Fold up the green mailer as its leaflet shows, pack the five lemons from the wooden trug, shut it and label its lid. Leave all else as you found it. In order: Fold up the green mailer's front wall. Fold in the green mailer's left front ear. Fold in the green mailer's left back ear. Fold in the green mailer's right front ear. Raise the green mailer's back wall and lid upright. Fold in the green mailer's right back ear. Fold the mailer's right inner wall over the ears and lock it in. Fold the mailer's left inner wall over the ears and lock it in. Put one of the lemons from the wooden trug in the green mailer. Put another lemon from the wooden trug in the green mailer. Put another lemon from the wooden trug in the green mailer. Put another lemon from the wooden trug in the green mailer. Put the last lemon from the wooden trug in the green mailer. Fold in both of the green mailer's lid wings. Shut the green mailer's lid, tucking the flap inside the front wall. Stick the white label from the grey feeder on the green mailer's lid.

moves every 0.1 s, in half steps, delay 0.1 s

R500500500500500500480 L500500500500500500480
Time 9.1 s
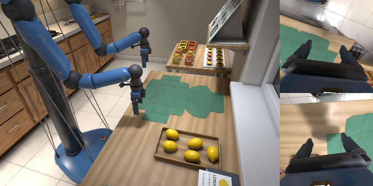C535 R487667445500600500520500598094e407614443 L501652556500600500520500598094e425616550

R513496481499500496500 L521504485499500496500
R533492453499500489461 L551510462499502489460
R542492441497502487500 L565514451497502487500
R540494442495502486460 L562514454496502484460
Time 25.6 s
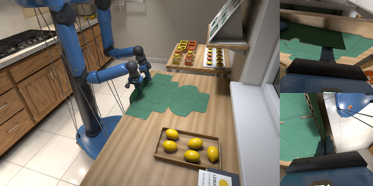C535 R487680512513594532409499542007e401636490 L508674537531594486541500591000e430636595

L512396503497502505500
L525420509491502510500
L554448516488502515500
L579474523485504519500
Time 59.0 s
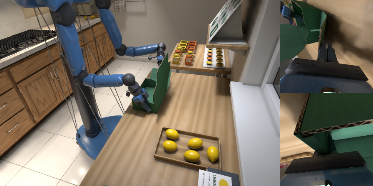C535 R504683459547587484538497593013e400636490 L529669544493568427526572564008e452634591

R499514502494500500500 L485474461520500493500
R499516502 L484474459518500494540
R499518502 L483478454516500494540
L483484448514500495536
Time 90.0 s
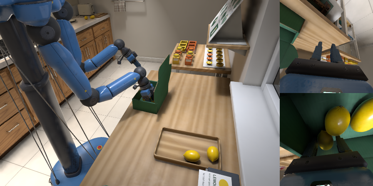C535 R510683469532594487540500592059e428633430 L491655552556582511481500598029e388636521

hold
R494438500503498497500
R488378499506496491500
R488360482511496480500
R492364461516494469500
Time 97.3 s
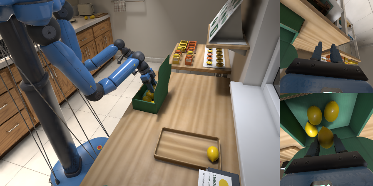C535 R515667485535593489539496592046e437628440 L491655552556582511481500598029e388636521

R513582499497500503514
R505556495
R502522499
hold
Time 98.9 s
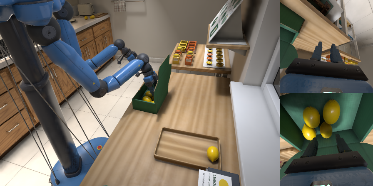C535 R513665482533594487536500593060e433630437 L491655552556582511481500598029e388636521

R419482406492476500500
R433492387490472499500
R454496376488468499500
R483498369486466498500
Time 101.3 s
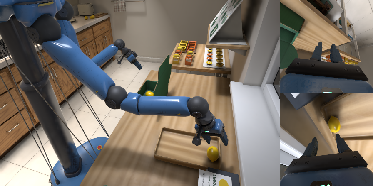C535 R571659373548588505424539552060e467611395 L491655552556582511481500598029e388636521

hold
R501518504500500500503
R500552515
R500572516
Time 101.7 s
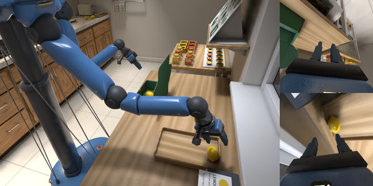C535 R572662373548588505424539552060e467611396 L491655552556582511481500598029e388636521

R500572508
R499560502500500500497
R498550499
R498532499
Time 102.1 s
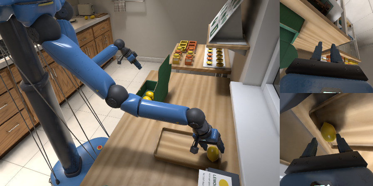C535 R572678375548588505424538552062e469610396 L491655552556582511481500598029e388636521

R498512499498500499497
hold
R500498500500500500497
hold
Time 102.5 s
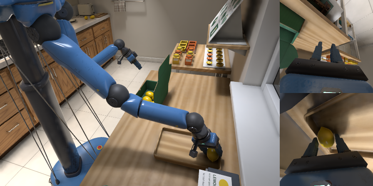C535 R571681375548588505424539552053e469609396 L491655552556582511481500598029e388636521

R500500500500500500497
hold
R500500500500500500497
hold
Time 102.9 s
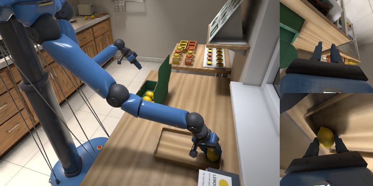C535 R572681375548588505424539552051e469609396 L491655552556582511481500598029e388636521

R500498500500500500497
R498478499499502496500
R492444500499504489497
R487420503499504487497
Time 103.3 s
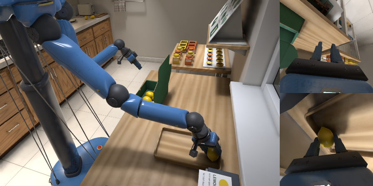C535 R572679375549587504425540552047e468611396 L491655552556582511481500598029e388636521

R475416508498508483497
R461422515500512475497
R450426518501514471497
R436422522503520472497
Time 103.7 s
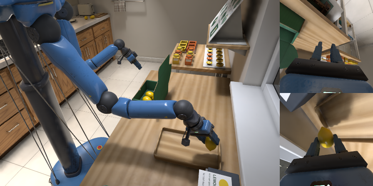C535 R564659377563578499437552557046e449625402 L491655552556582511481500598029e388636521

R420416530510524472497
R407414540517526474497
R400416548523526477497
R401422561526526480497
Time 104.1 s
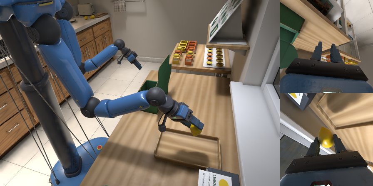C535 R546641385577564492460556572046e427634410 L491655552556582511481500598029e388636521

R406432574531522485497
R414444591534518488497
R420454607537514491497
R425466619542508497497
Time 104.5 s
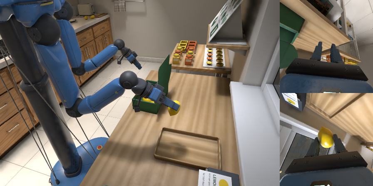C535 R527628400582557493477544587046e412636414 L491655552556582511481500598029e388636521

R431476627543504501497
R440484633542502505497
R447492639543500509497
R455500641542498515497
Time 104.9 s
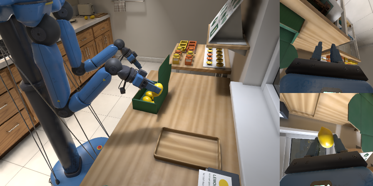C535 R512622427582557506482514597046e401636414 L491655552556582511481500598029e388636521

R460510643539498518497
R472520644534500519497
R485532643529504522497
R502548635523510529497
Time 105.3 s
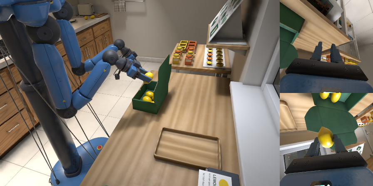C535 R503625462573563524484481597046e408636415 L491655552556582511481500598029e388636521

R521564625517518531497
R539578610508526533497
R554588593501532535497
R557588575493532535497
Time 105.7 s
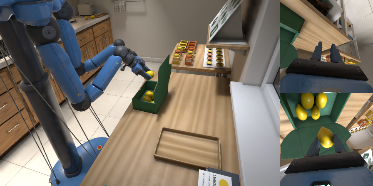C535 R509640488560577519507471595046e425633431 L491655552556582511481500598029e388636521

R549584558486528531500
R543580549482524528500
R533582533481520526500
R524586519481514524500
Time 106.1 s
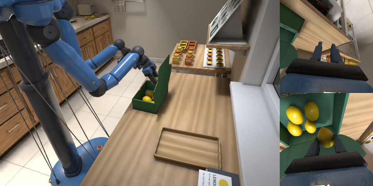C535 R519657499545589501530484594046e438626444 L491655552556582511481500598029e388636521

R518588509483510518500
R512584501491506510500
R509572498497502503515
R505540497
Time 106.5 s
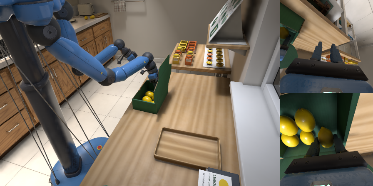C535 R524678501531594486540500592046e448617454 L491655552556582511481500598029e388636521

hold
hold
hold
hold
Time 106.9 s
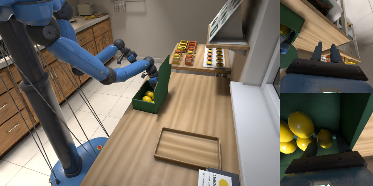C535 R524681501532594486540500592061e448617454 L491655552556582511481500598029e388636521

hold
hold
hold
R493446502
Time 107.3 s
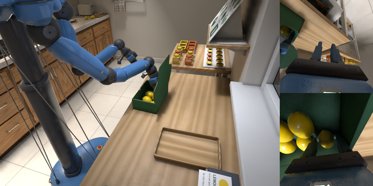C535 R524681501532594486540500592061e448617454 L491655552556582511481500598029e388636521

R489396503502498499500
R481398495508488492500
R469422484514478485500
R459432475515470481500
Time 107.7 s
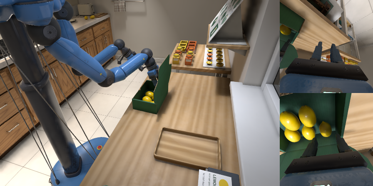C535 R522665501535593491536496593061e445620451 L491655552556582511481500598029e388636521

R445436459511460482500
R432442445504452485497
R428446429496444484500
R431446416490440483500
